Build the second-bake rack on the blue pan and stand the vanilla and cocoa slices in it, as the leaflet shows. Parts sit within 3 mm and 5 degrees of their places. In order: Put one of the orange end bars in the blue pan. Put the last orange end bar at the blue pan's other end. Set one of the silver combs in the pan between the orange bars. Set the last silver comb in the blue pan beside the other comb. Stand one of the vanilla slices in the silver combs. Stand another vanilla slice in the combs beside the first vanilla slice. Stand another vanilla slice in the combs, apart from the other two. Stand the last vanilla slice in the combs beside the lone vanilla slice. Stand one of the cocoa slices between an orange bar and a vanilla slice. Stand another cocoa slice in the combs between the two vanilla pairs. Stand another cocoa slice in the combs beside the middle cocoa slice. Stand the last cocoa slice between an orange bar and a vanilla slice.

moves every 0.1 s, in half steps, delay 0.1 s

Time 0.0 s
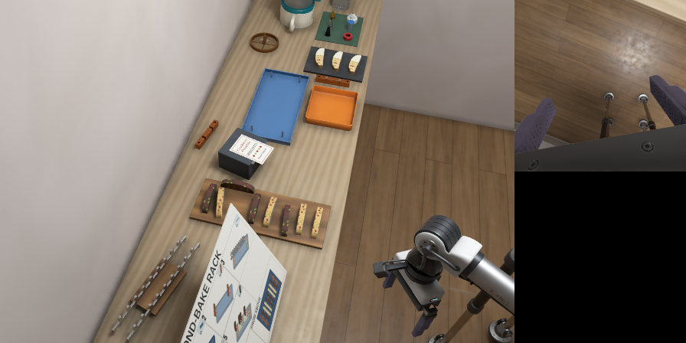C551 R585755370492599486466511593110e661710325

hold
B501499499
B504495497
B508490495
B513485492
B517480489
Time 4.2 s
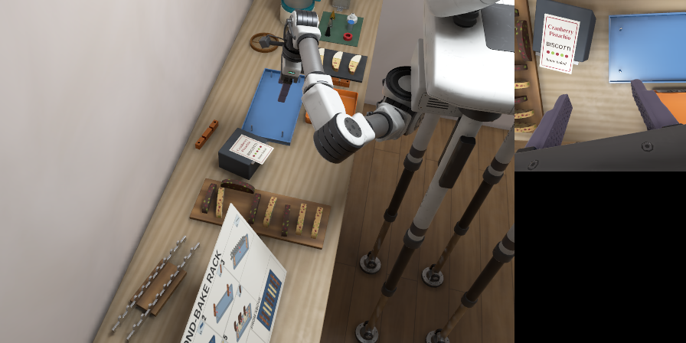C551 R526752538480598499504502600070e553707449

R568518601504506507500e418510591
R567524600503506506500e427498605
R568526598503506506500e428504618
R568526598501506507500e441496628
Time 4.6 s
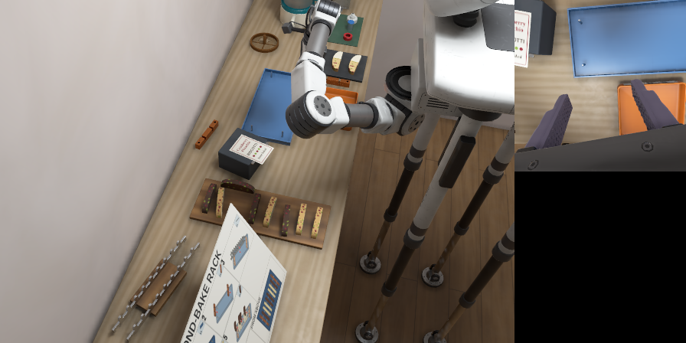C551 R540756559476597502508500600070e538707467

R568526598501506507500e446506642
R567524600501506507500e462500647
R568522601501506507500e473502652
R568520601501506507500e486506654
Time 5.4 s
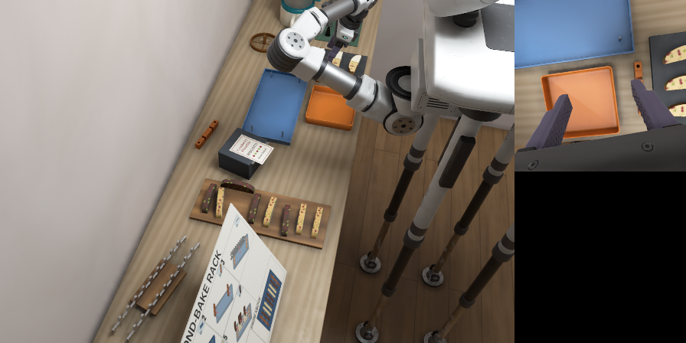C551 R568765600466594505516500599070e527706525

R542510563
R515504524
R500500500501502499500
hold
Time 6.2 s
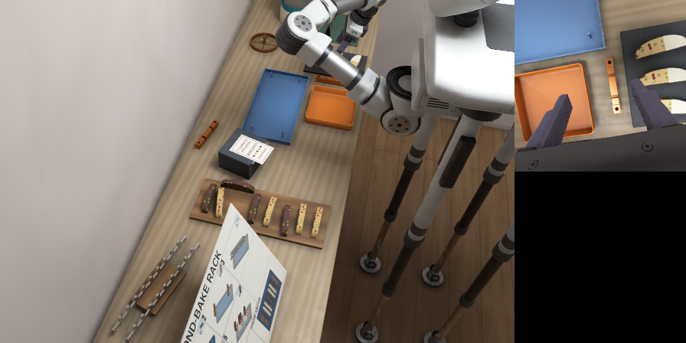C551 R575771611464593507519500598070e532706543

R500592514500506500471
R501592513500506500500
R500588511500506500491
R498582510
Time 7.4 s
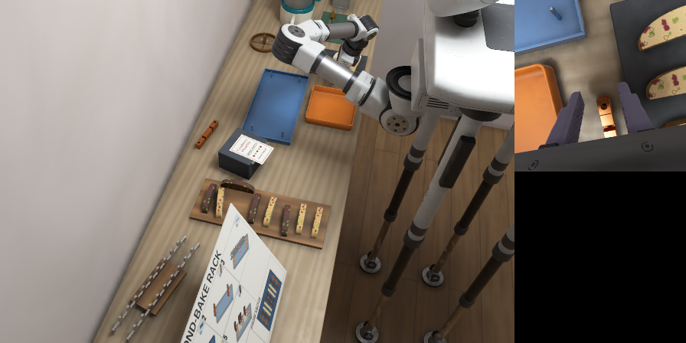C551 R574802615465593509525500597041e530721551

R561478482500502500500
R572492480
R560516484
R535520490
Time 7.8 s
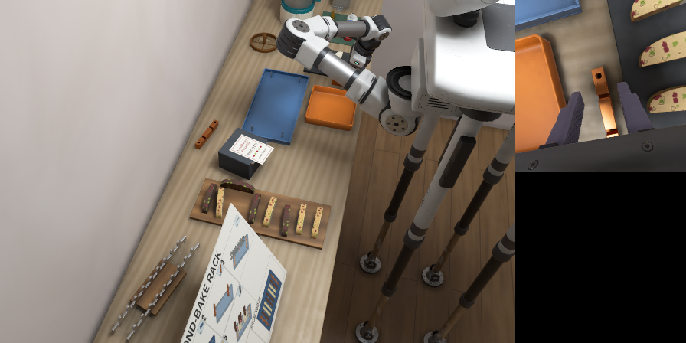C551 R585800612465593510526500597041e533720556

R514510494
hold
hold
R499500501
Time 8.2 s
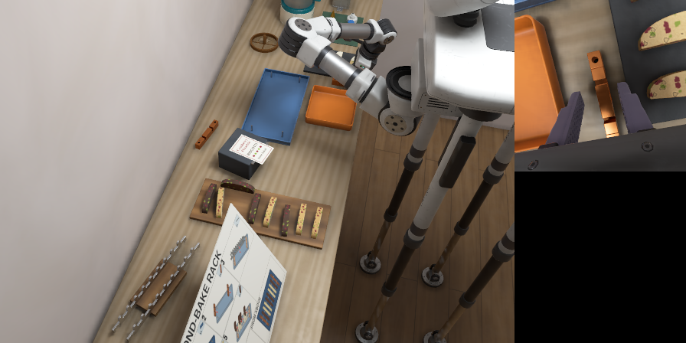C551 R588802611465593510526500597041e535721560

R500506503499498501500
R501518501499496501500
R503528503
R501530501500498500500
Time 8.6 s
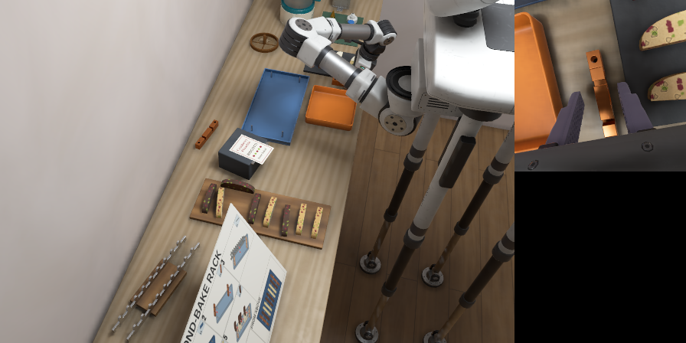C551 R588804611464593508524501597041e536722561

R500524500
hold
R501504501
hold
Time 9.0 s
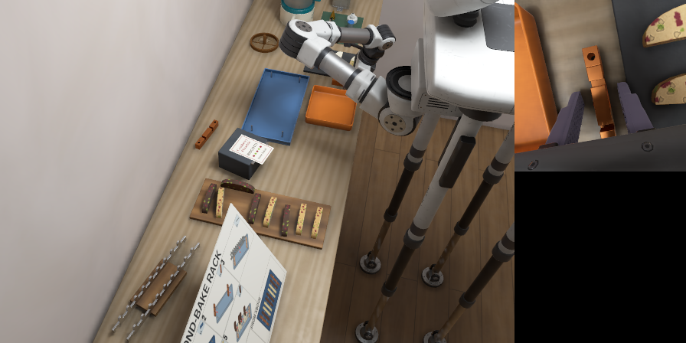C551 R589808611464593508523501597041e536725562

R500500500500500500460
hold
hold
hold
hold
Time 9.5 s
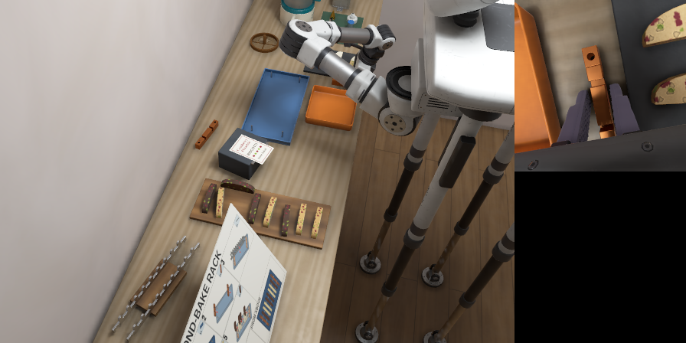C551 R589808611464593508523501597017e536725562

hold
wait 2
R499456501
R490416498
R455408494
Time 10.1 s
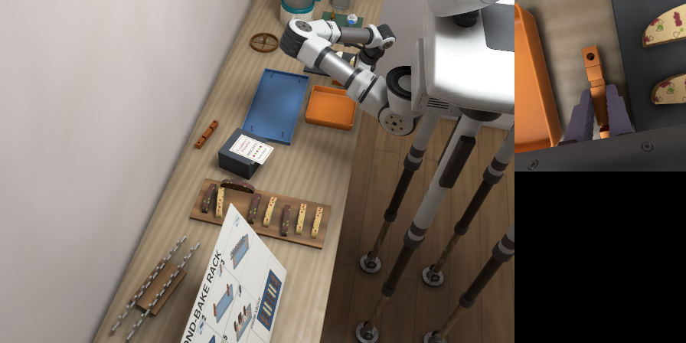C551 R588806611464593508523501597016e536724562

R415434491
R388450492501500499500e452484396
R381452490
R381452487
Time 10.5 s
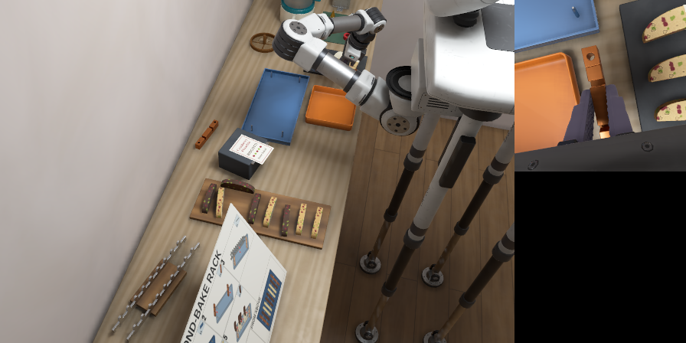C551 R574790610464593508523500597016e529716546

R381454487
R380464489
R378476490
R376496490499500501500
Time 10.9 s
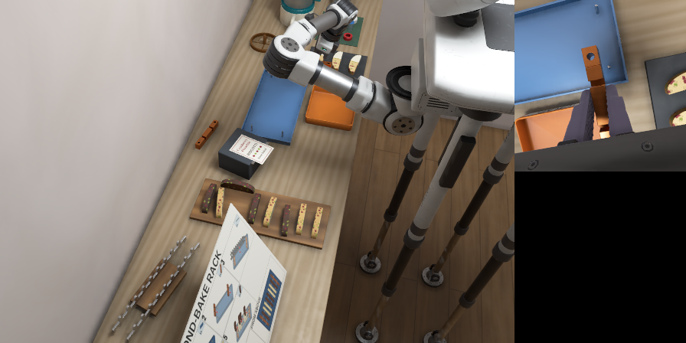C551 R550781607465593509524500597016e524714526

R384508490
R424512494
R469504497
hold
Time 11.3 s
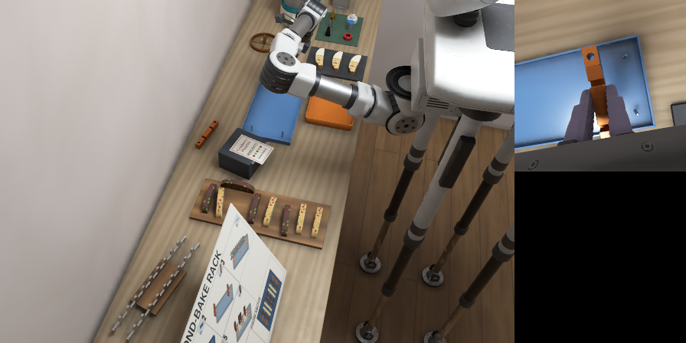C551 R528782605465593508524500597016e522716514

hold
hold
hold
R508528526
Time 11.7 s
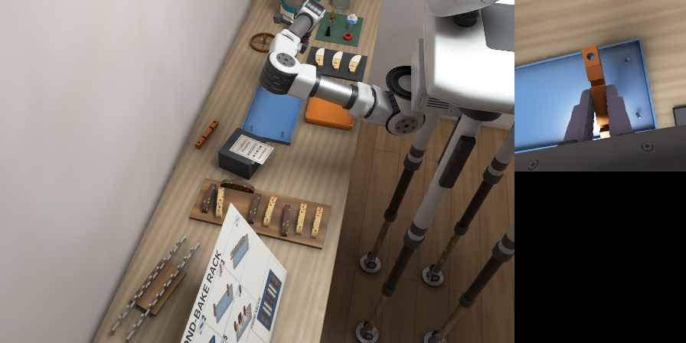C551 R527782605464593508524500597016e522716514

R515554550
R519572562
R516566554
R511556531501500501500
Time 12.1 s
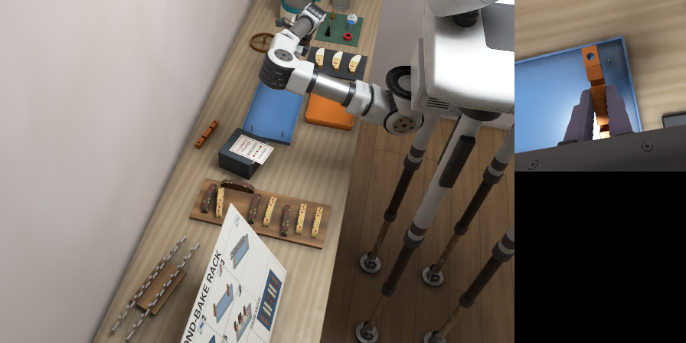C551 R530793614464593508523501597016e521721524

R504546513
R501540501
R500534500
R500532500
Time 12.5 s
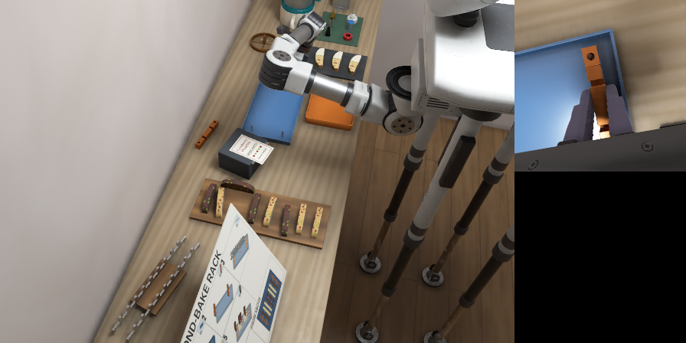C551 R531802617464593508524501597016e521726530

R500530500
R500518500
hold
hold
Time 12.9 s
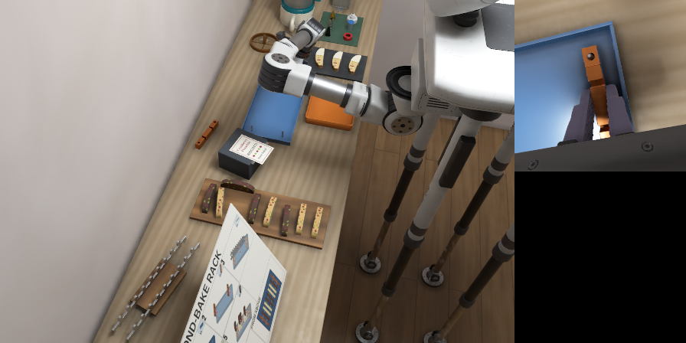C551 R531807617463593508524500597016e521729530

R500500500500500500510
hold
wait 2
R500496500
R500470497
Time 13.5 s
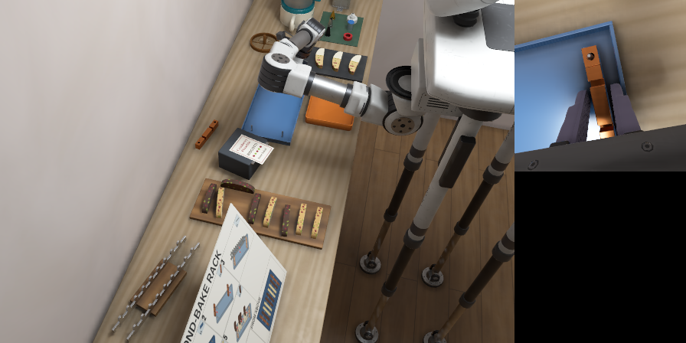C551 R531807617463593509524500597026e521729530

R494442491500496500509
R475434460501480499500
R453444426500462497510
R436454403500450497500
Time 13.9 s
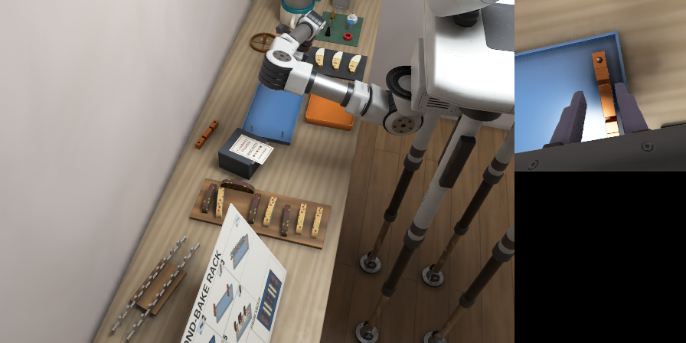C551 R529798614463593507519500598035e521724527

R433456397500446497500
R433456395500444497500
R435454396500444497500
R435452396500444497500
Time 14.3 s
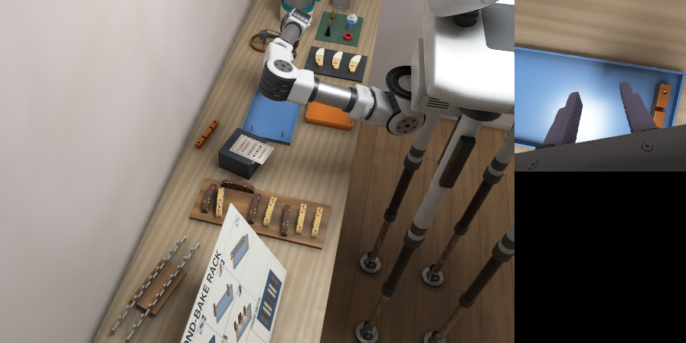C551 R516788594465594495482499598045e521719509

R436452397500444497500
R435458396500446497500
R435468396500446497500
R436484395500444497500
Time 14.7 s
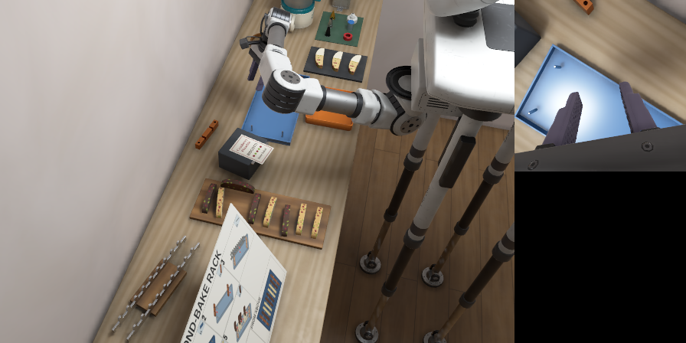C551 R503779572472594483446499584045e524714493

R436498395500444497500e516506439
R433510395500446500500e515514444
R436516400500450500500
R458512434500466500500
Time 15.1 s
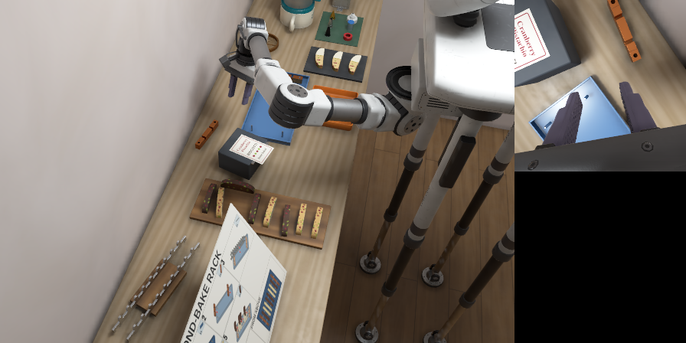C551 R490778551482595474418500558045e528714480

hold
hold
hold
R500502500
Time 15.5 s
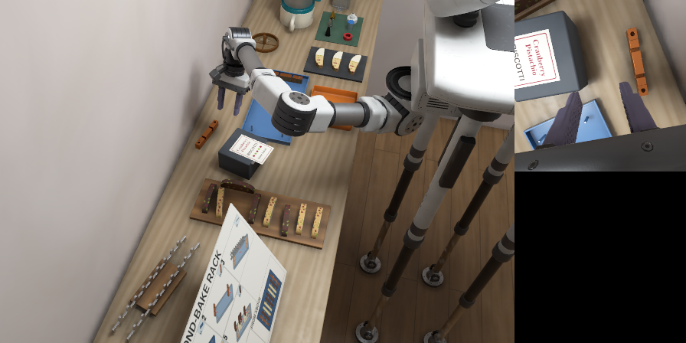C551 R485779542486595472410500544045e529715476

hold
hold
hold
R472530497499500501504
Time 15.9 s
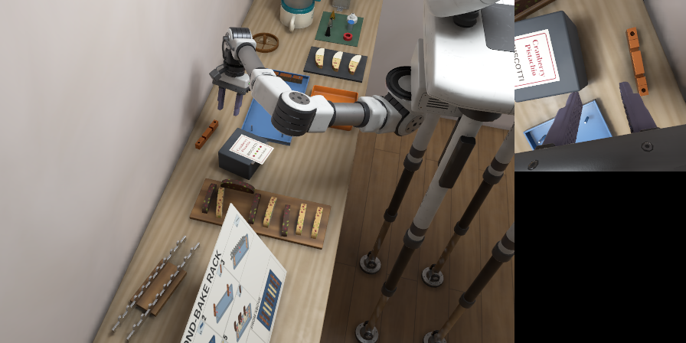C551 R485779542486595472411500545045e529715476

R442560495494500503507
R425578495491498503500
R431576498493500504500
R451572498496500504500
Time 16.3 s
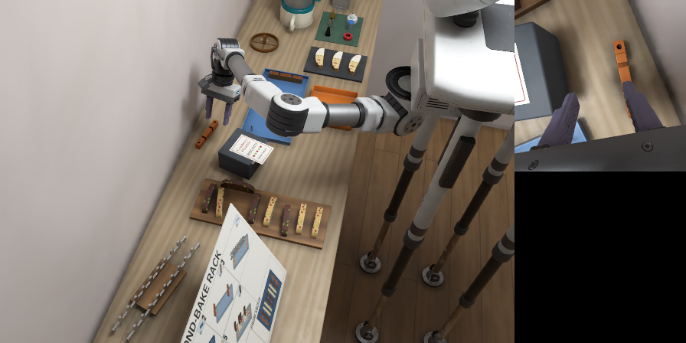C551 R474791541485594468410501544052e526721480

R470566498497500503500
R486544500
hold
R500502500
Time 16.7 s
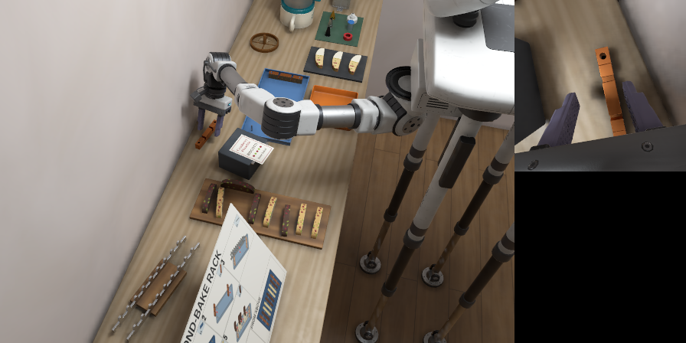C551 R469802541484593466410501544052e523728484

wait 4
R500498500
hold
R500498500
hold
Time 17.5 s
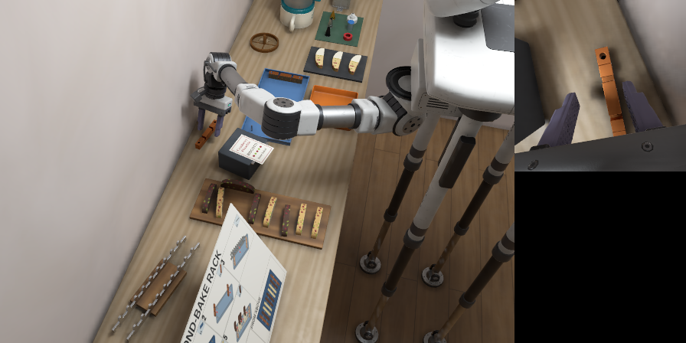C551 R469802541484593467410500544052e523728484

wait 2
R496512501499500501492
R493524501
R496532501
R497530500
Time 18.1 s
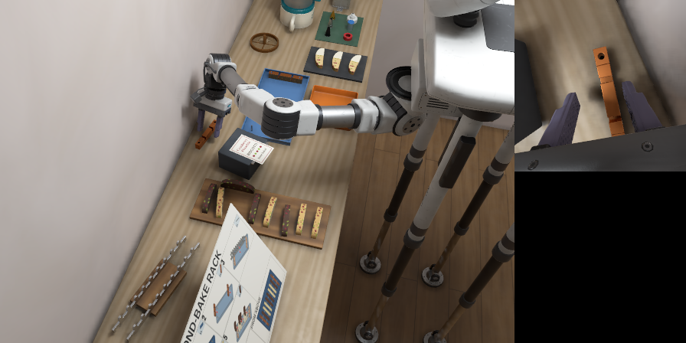C551 R468804541483593466410500544044e522729485

R500518500
R500508500
hold
R500500500500500500460
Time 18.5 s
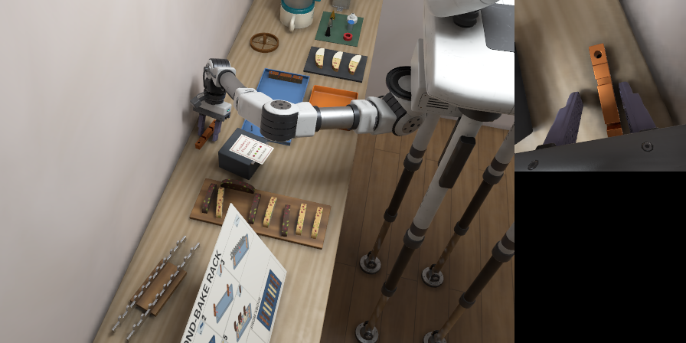C551 R468808541483592466410500544044e522731485

R500500500500500500460
R500500500500500500460
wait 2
R500500500500500500467
hold
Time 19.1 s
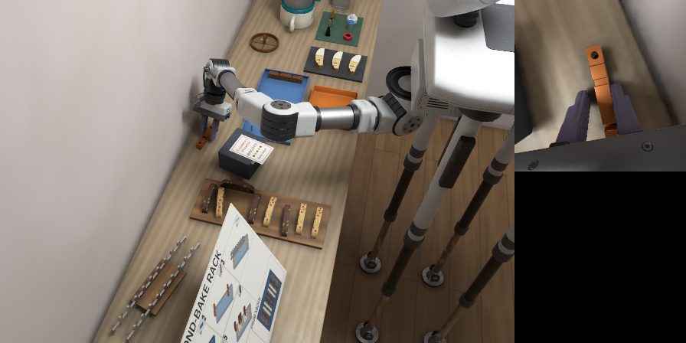C551 R468808541483592466410500544019e522731485

hold
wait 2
R500458500
R504418501500504500500
R517404506500520500500
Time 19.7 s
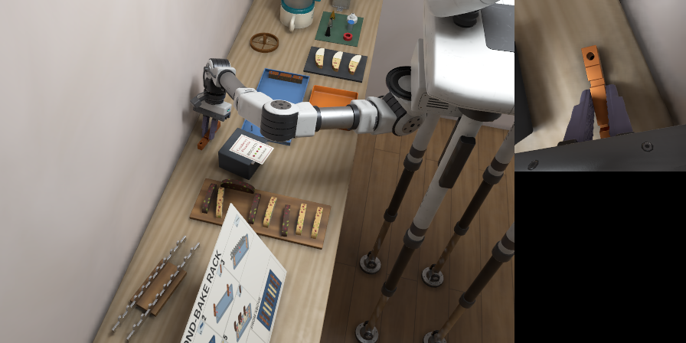C551 R468806541483592466410500544016e522730485

R534420512500536500500
R546438516500548500500
R552450519499554499500
R561466522499556499500
